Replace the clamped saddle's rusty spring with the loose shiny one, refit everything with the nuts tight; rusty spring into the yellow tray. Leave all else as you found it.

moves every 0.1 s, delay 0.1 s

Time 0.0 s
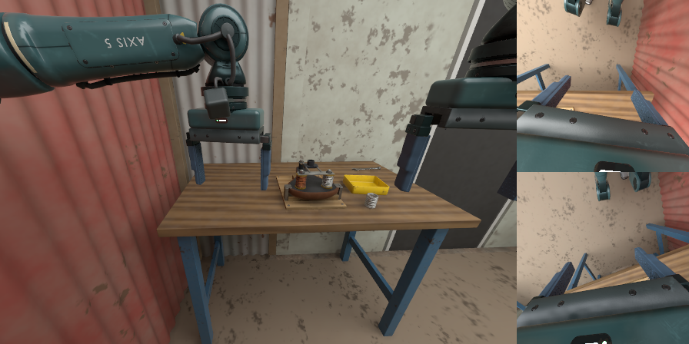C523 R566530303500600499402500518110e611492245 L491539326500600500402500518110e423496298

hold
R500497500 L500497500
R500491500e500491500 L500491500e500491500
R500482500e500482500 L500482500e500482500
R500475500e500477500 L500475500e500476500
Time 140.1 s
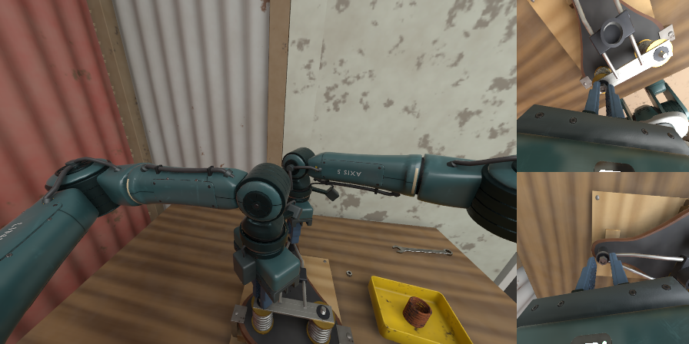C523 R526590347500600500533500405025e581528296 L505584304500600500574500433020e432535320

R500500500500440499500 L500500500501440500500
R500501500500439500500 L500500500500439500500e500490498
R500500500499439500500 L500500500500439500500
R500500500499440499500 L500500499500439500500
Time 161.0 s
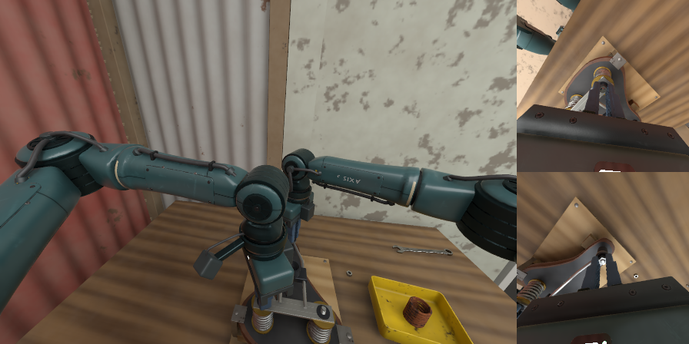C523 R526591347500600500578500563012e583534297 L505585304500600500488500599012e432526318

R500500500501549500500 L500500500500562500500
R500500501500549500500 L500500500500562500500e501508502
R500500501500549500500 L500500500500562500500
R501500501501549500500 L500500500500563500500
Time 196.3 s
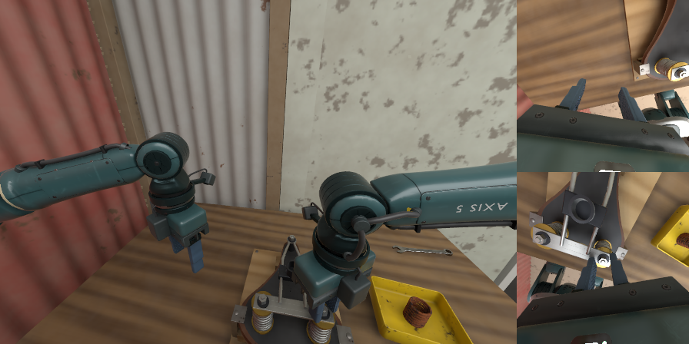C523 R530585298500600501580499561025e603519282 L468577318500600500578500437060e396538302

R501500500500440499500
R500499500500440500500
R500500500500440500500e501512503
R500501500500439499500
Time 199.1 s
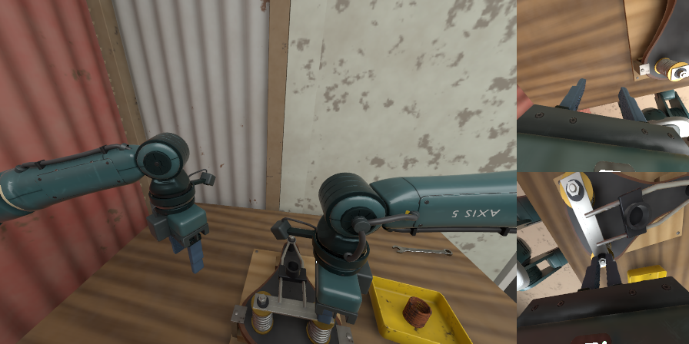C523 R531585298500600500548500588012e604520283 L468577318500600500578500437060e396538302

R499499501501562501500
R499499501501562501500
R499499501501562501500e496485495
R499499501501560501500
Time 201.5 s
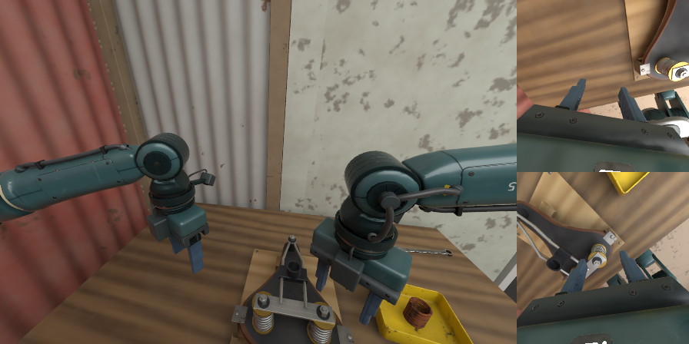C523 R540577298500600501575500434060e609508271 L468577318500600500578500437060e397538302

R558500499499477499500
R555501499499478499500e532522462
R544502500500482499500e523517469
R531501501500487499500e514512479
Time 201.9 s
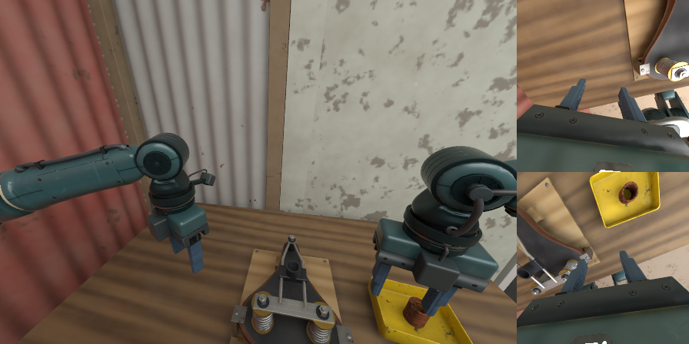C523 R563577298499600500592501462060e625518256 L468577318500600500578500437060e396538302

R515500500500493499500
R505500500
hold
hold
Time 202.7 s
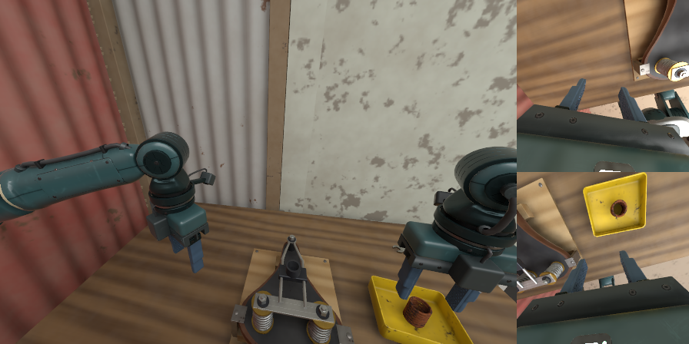C523 R571577298500600500596500473060e629521250 L468576318500600500578500437060e396538302

hold
hold
hold
hold
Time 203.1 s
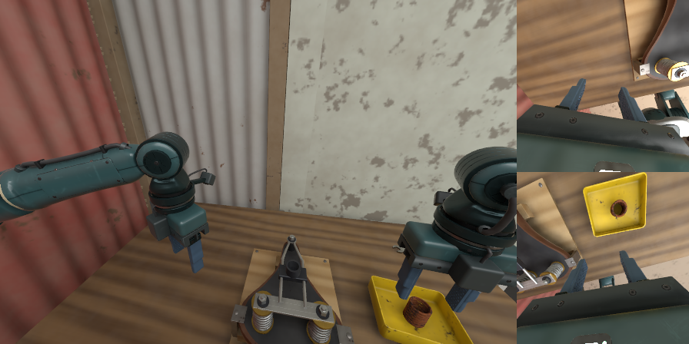C523 R571577298500600500596500473060e629521250 L468576318500600500578500437060e396538302

done
